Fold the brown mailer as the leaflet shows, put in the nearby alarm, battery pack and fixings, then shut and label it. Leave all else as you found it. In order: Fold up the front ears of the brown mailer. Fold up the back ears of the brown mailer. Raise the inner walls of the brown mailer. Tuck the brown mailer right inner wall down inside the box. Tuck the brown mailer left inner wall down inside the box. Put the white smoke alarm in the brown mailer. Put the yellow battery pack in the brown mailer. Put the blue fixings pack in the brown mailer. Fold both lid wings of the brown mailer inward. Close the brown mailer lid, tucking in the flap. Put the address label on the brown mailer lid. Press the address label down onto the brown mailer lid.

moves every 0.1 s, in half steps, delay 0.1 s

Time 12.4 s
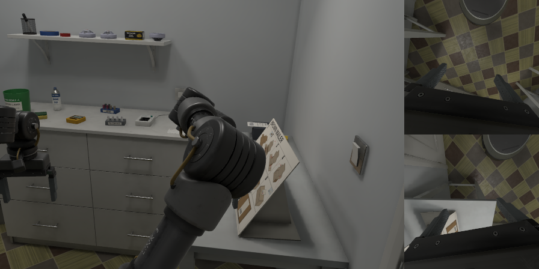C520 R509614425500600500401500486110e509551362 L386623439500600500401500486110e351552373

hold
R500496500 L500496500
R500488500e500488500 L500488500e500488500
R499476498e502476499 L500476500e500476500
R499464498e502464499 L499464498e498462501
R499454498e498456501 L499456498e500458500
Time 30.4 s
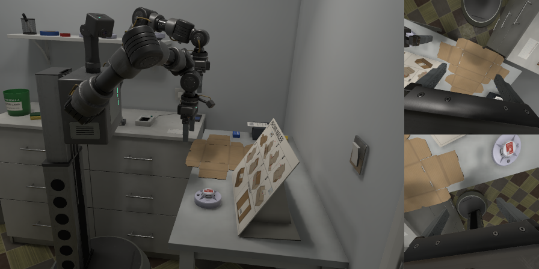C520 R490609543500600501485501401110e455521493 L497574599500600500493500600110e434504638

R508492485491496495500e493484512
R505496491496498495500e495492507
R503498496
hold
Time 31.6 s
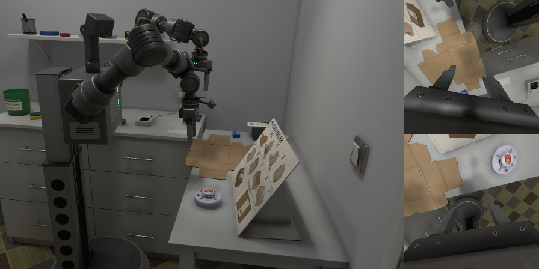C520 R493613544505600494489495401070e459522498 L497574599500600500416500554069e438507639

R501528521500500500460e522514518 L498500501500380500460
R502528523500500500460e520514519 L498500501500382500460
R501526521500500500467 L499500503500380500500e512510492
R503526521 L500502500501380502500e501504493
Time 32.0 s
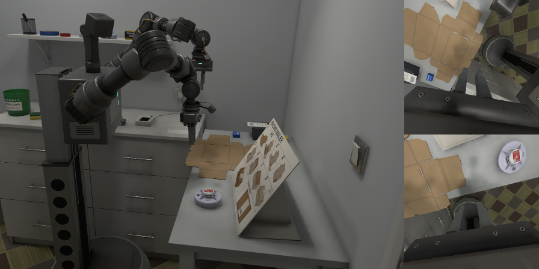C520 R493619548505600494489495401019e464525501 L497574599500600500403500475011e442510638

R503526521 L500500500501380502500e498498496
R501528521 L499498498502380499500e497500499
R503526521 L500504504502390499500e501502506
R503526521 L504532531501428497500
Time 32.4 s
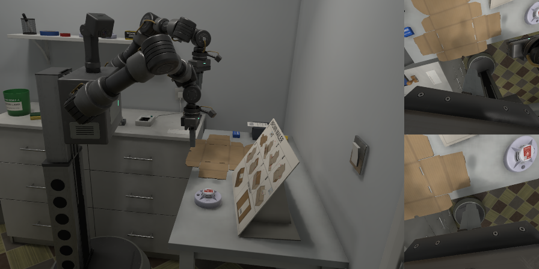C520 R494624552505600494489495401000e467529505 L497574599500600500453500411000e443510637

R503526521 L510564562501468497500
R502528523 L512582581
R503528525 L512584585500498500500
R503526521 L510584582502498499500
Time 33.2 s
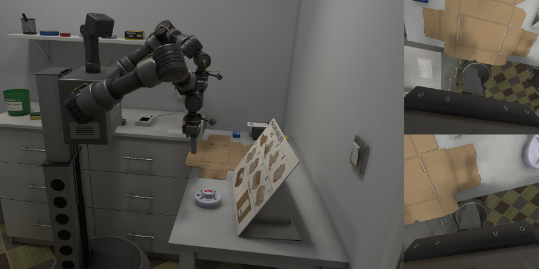C520 R495635561505600494489495401000e474536514 L501602624502600502486502401000e456520669

R501526521 L511584583
R501526521 L511582579
R502528519 L511582579504500498500
R502530517 L510582577503498496500
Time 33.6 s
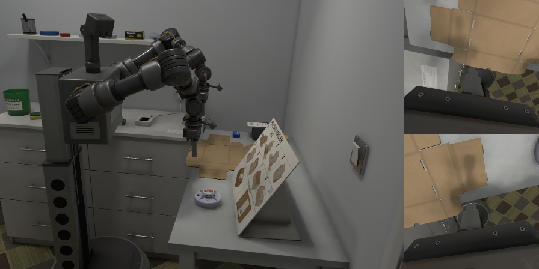C520 R496641565505600494489495401000e477540518 L504619641503600502487502401000e460530683

R502530513 L511582579
R500532509e509518514 L509584580501498497500e510564562
R501532506e508518512 L509584575e510568557
R499534503e509522509 L509592556503498496500e515572540
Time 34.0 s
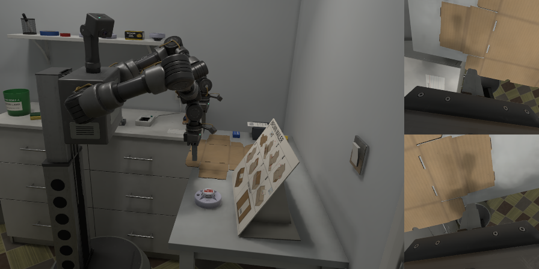C520 R496647568505600494489495401000e480544522 L506636657504600503488504401000e463541694

R501534502e510524506 L505598533e520582528
R500534500 L501578511e518568514
R500532500 L501550502
R498526501 L501528497
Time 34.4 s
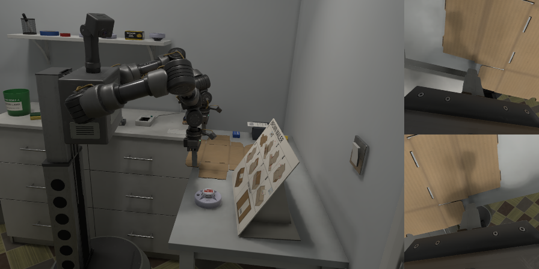C520 R496654568505600494489495401000e482549523 L507654665505600505489505401000e466556701

R498520501 L499520498
R500512500 L499510498
hold
hold
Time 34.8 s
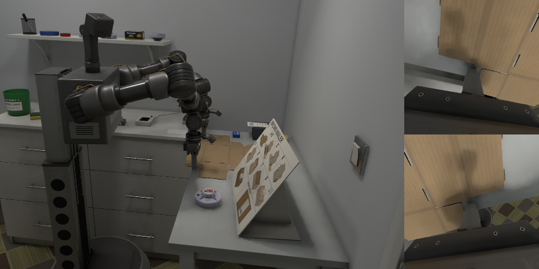C520 R496657568505600494489495401000e483552524 L507657665507600505489505401000e467558701

R498506510 L495506494
R496502520 L490502489
R496502524 L490502485
R499500521 L494500487
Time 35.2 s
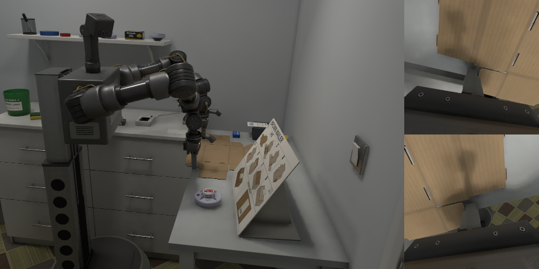C520 R496657570505600494489494401000e483551525 L507657664506600505489506401000e467558700

R500490513504500500500 L497490488496500502500
R502476508504500500500 L498476492
R503464510509500500500 L498464487492500502500
R500464513511500499500 L498462486489500501500
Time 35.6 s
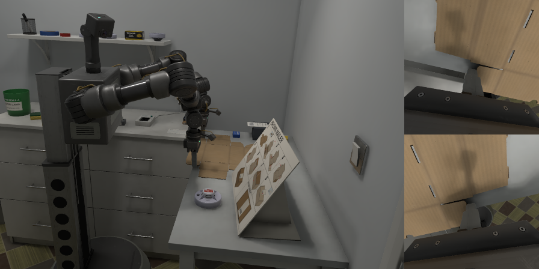C520 R496655572505600495489495401000e482551526 L506655663506600504489505401000e466557700

R499486507 L498486492
R499512498 L501512502
R498530487 L502530513
R498532483 L503532516
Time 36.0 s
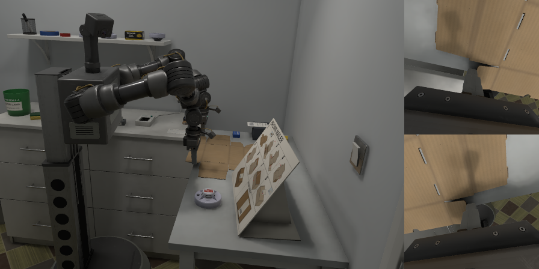C520 R496653572505600499489499401000e482549523 L506653662505600500489501401000e465556703

R499522485 L500520513
L499506507
hold
hold
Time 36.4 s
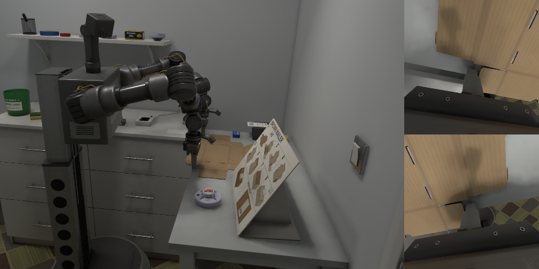C520 R496657570505600499489500401000e482553521 L506657664505600500489500401000e465559704

hold
R500500509506500499500e498496496 L501500493494500501500
R500500518513500498500 L501500488487500502500
R500496518525500497500 L498496487475500503500
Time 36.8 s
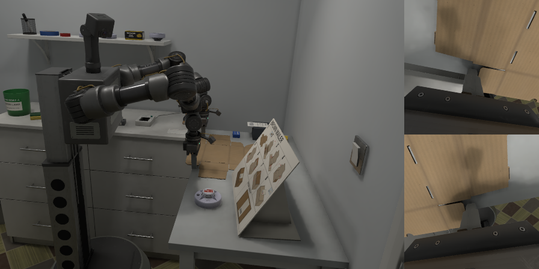C520 R496657571505600502489502401000e482552520 L506657664505600497489498401000e465559705

R500490513534500497500 L497492490466500503500
R501484511540500496500 L498484487460502504500
R500478513539500497500 L499478485461502503500
R502472519531500496500 L497472479468500502500
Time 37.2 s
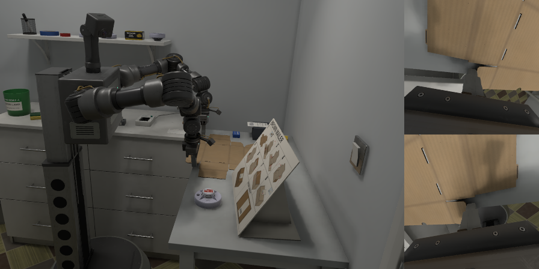C520 R496655573508597524489525404000e481555507 L506655662502597475489475404000e460563714

R503468525521500497500 L497470475479500501500
R504466536508500498500 L496468464494500501500
R504468545498500501500 L495470458504500500500
R506474550489500501500 L496474451511500499500e521468461
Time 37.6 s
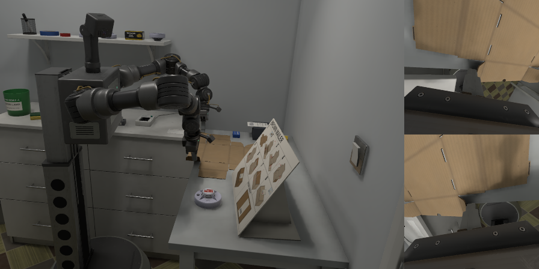C520 R496649578509593535490536407000e478556498 L506649657502593464490464407000e457564719

R505480553486500502500 L495480447513500498500e526470452
R504492556487500502500 L493492444513500498500e529478449
R504504556489500501500 L493504444511500499500
R506520550 L495518449
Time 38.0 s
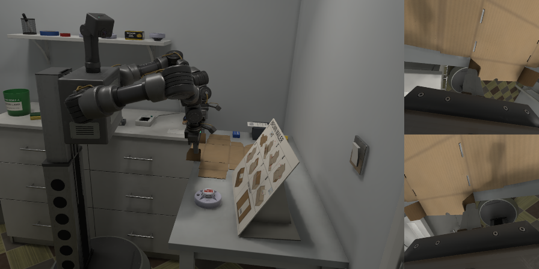C520 R497646589508596527489528405000e481551514 L504646647502596472489472404000e462558710

R506530546e511516555 L495528453
R506536535 L496536464
R503536525 L497538475
R501530515 L498532487
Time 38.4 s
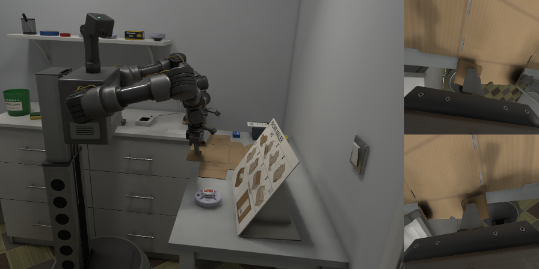C520 R499651597508596525489526404000e483554525 L503651638502596474489474404000e466561703

R499524507 L498524492
R499514503 L500514496
R500504500 L499504498
R500486496 L500486504
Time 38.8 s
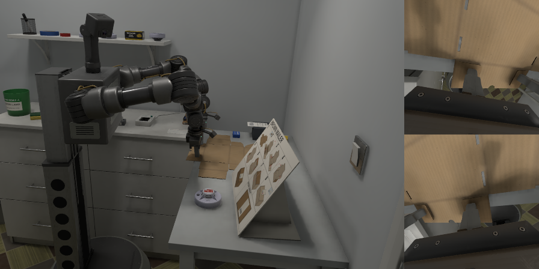C520 R499655599508596525489526404000e484557528 L503655637503596474489474404000e468564701

R498468487 L502468513
R497454470 L503452530
R494452454 L504450545502500499500
R492462437494500501500 L504462560506500499500
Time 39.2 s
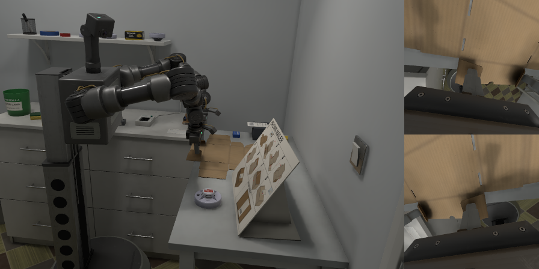C520 R499649595508596525489526404000e483554525 L504649641502596474489474404000e466561703

R498478432487500502500e484466468 L513478565511500499500e485470514
R536498436483502497500e491478491 L549498556514500493500
R576514446480502492500e500494513 L588514540518500487500
R602524449479502488500e505504529 L609524528518498482500
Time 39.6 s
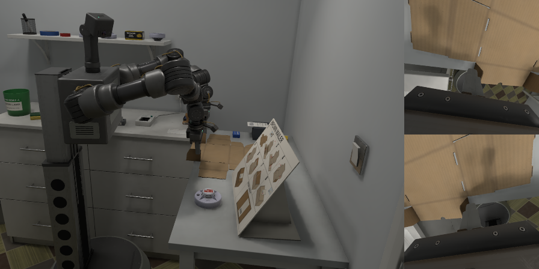C520 R502645582510598517489518402000e480548517 L510645652506598481488482402000e463555706

R606524449480500485500 L616524524518498482500
R605522450480500485500 L612522526518498482500
R604520453480500485500e512528534 L611520524517500481500
R603520451480502485500e516542532 L612520526517500481500
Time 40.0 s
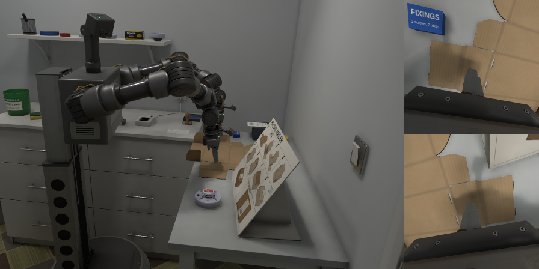C520 R523650572518598503490505401000e482550523 L533650657517598493488495401000e470558694

R598522455480502485500e517556525 L607524524516498481500e530550428
R564530472e514552520 L570530513512498488500e522550449
R526534494 L529534500
R503520510498500496500 L502522490
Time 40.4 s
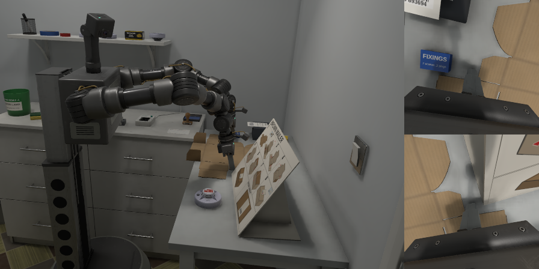C520 R539655565524597493489495401000e485559528 L550655661526597502489505401000e475567680

R499504516 L496506487
R499502516 L496500487
R503500510 L499500489
R501490506503500501500 L500490491497500499500
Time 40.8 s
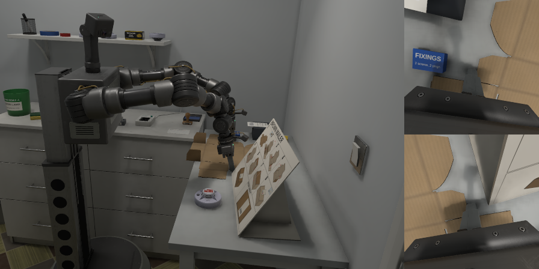C520 R539657567526596492489495401000e485561531 L549657659527596502489505401000e476569678

R501478506504500500500 L501476493496500500500
R501464511508500498500 L499464489491500500500
R500464513510500497500 L498464486491500500500
R499486507 L498486492494500501500
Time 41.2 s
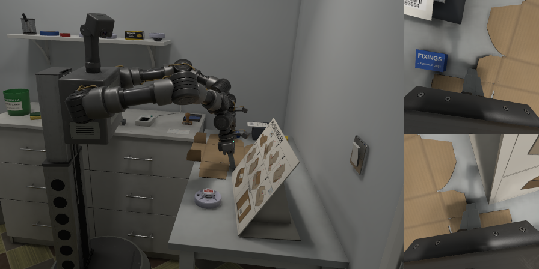C520 R539652568526596495488498401000e485559530 L550652658527596499489502401000e475567679

R499514498 L499514503
R498532487 L502532513
R498532483 L502534519
R498520483 L501522515
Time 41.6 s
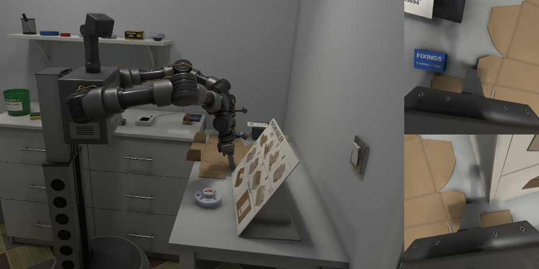C520 R539655567527596497488500401000e485560527 L550655659527596497489500401000e475568681

hold
hold
hold
hold
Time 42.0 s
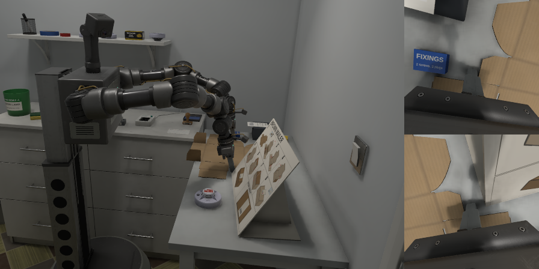C520 R539656565527596497489500401000e485561525 L550656660527596497489500401000e475570682

R503500510506500499500 L502500495494502501500
R502500519513500500500 L504500489487502502500
R502496517524500500500 L501496488475500503500
R502492513534500497500 L501490488466500503500
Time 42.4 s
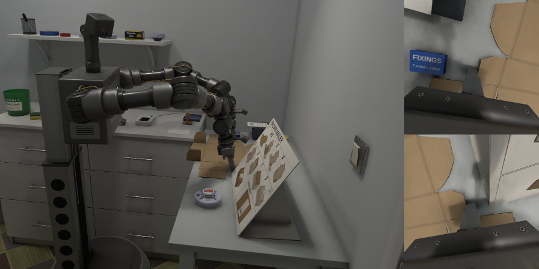C520 R539657568527596503488506401000e485562524 L550656659526596492488494401000e475570682

R501484511539500494500 L499482489460500504500
R500478513539500494500 L498478483461500503500
R501472520531500496500 L497474479469500504500
R503468525521500499500 L496470473479502503500
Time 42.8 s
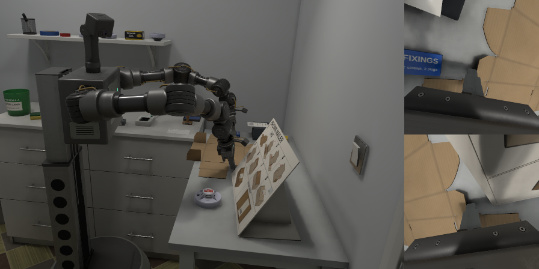C520 R539653569530592527489531406000e483565508 L550653657523592468489469405000e473573691

R504466536506500499500 L496468464494502501500
R506468544496500500500 L494470456504500498500
R506474550489500501500 L495474453510500497500
R505480553487500502500e510472582 L493480448513500498500
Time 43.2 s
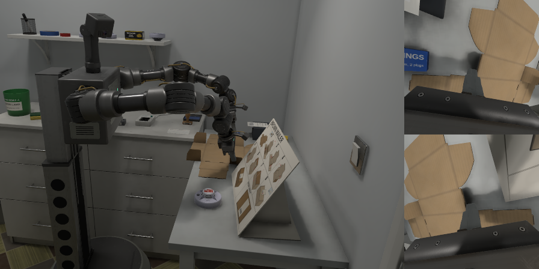C520 R540647576530591530489534407000e483563508 L549647650523591464489466407000e473571692

R504492556487500502500 L495492443513500500500
R504504556489500501500 L493504444511500499500
R505518553494500501500 L495518447506500499500
R506530546 L495528453
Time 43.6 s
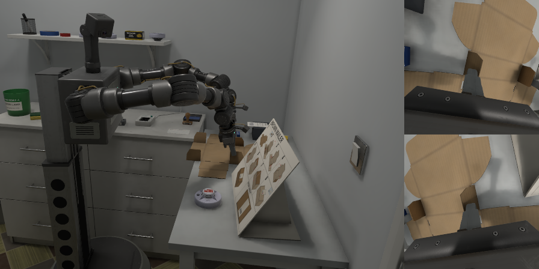C520 R541646587529593522489527404000e485560524 L548646639524593472489474404000e474567684

R504536536 L497536466
R502536523 L497536475
R502530513 L498530486
R501524506 L498524492
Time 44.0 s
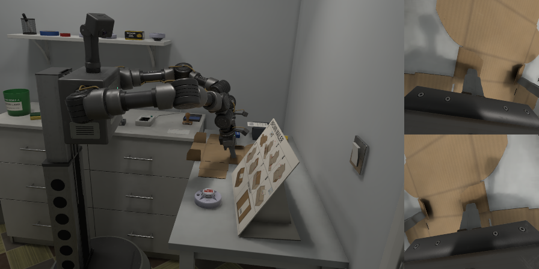C520 R542653594529593522489526404000e486565532 L547652633524593472489474404000e476571679

R500514504 L498514496
R500504500 L500504500
R500488496 L500486504
R498468487 L502468513
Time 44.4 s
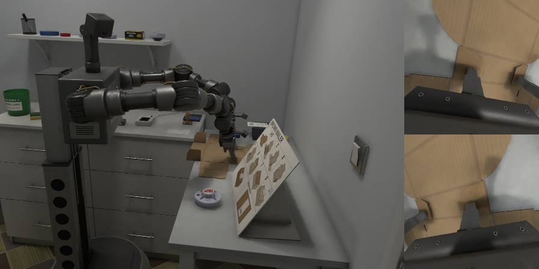C520 R542654594529593522489526404000e486567533 L547654632524593472489474404000e476573679

R497452470 L503452530
R494450454498500501500 L504450545
R493462439494500501500 L505462562506500499500
R489478430487500502500 L503478572513500500500
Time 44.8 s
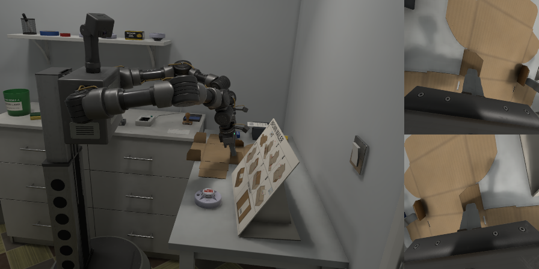C520 R542646587529593521489526404000e485561528 L548646639524593472489474404000e475568682

R471502421484500508500 L489500583518500505500
R450516415485498514500e490480456 L470516594518500509500
R436524409484498517500 L458524602519502511500e487486537
R434522409484500517500 L456522603519502513500
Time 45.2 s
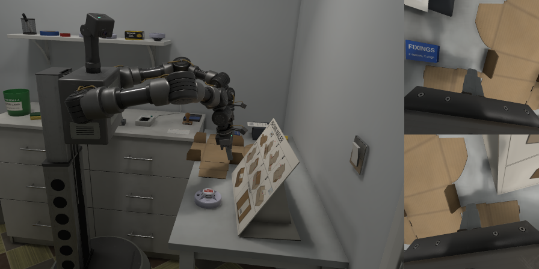C520 R535647571523597512488515402000e483557519 L545647656520596483489485402000e473565687

R435522411482500518500 L455522601521502512500
R434524409482498518500 L455524601521500512500
R437524410482498518500 L457524600521500512500
R440524416483500515500 L461524594519500513500e491514527
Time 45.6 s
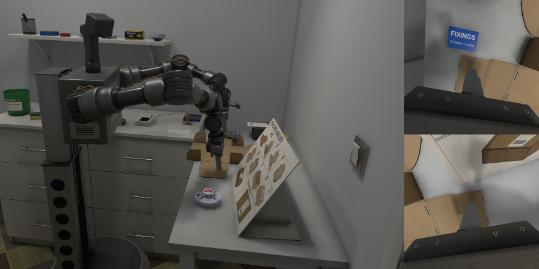C520 R521651553512599500488502401000e481555509 L536651677512599497489498401000e470563694

R460530448489500510500 L473530559
R483532484 L487532519504500505500
R500522509 L497522495
R504510513 L500510487
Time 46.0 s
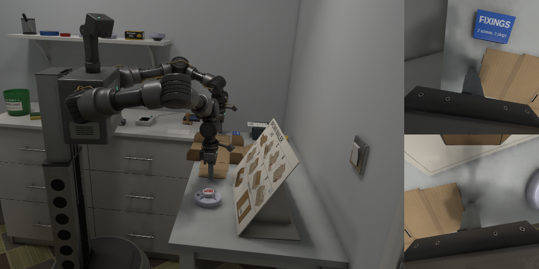C520 R514657545507600494488495401000e480557504 L531657687507600504489505401000e469566698

R502502514 L499500485
R502498514 L499498485
R502484513 L500482491
R503464510500500500500 L501462493502502499500
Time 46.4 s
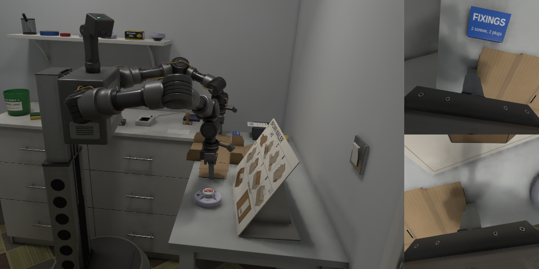C520 R515657547506600494488494401000e481557506 L531657685507600504489505401000e470567697

R502444517498500501500 L498442483504502498500
R501434526494500501500e494452538 L495434471506502499500
R502438537491500500500e496452557 L495438462508500498500
R505452538489498501500 L496454464511500499500
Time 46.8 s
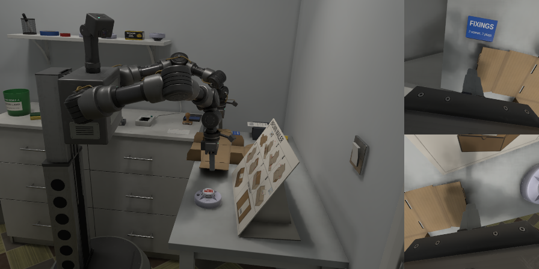C520 R515646549506599490488491401000e480551510 L531646682508599509488510401000e469560695

R503488516498498501500 L500490487503500501500
R500524487509500500500 L504526513492500502500
R499552470515500499500 L504554527486500502500
R498558472515500499500 L504558527483500502500
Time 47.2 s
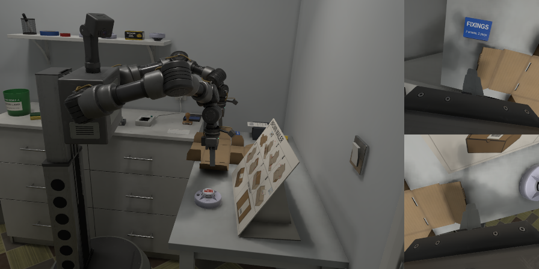C520 R515646550505599490488491401000e480548514 L531646681508599509489510401000e470558693

R498556477514500498500 L502558523485500501500
R497548479512500497500 L502552523487500502500
R497530484 L502532517494500501500
R498512492
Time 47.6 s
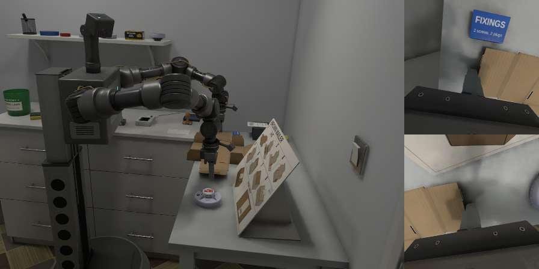C520 R515656545507600499489499401000e480557503 L531656686506600500488501401000e469566699

hold
hold
hold
R503500510509500500500 L501500493491500500500
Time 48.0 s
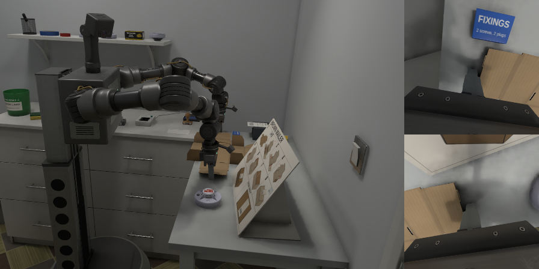C520 R515657545507600499489500401000e480558501 L531657686507600499488500401000e469567699

R506500517517500498500 L500500487483500502500
R504498518528500498500 L498498486473500504500
R502490514536500496500 L498490487464500504500
R502480513540500496500 L498480487460500504500
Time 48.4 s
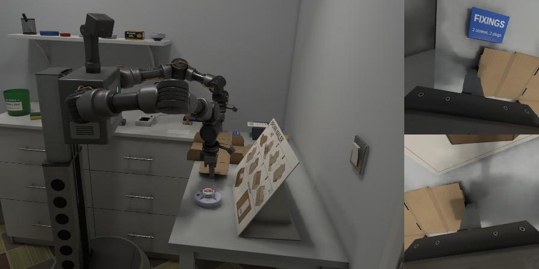C520 R515657548508599512489513402000e478560496 L531657684505599486489487402000e469569701

R501468515540500496500 L498468483460500504500
R501456521540500496500e464510433 L498456477460500504500
R503446530539500494500 L498446472461500503500
R505438538536500496500 L495438462464500504500
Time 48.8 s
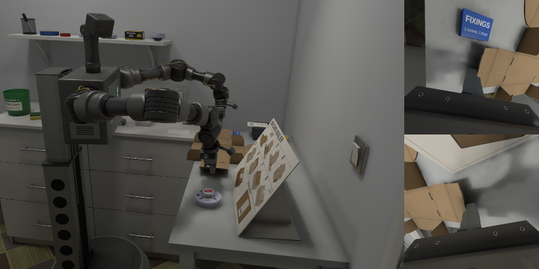C520 R516650551511591539490540409000e471563481 L531650681502591459489460409000e466570706

R505434547531500496500 L495434452469500504500
R508432563521500499500 L494432436479500503500
R508434576511500499500 L491434427
R510440591498500501500 L489440412502500499500
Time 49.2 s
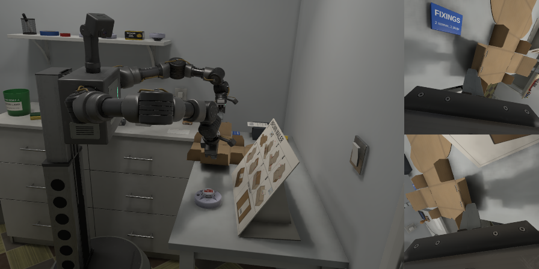C520 R517636562513582555490556418000e468563476 L530636670500583444491444418000e465568708

R509454598489500501500e541454589 L489456408508500498500
R511470601483500502500e544450614 L490472401514500498500
R512488603481500502500e542460624 L490486401517500498500
R511504597481500502500e536474627 L491504402520500499500
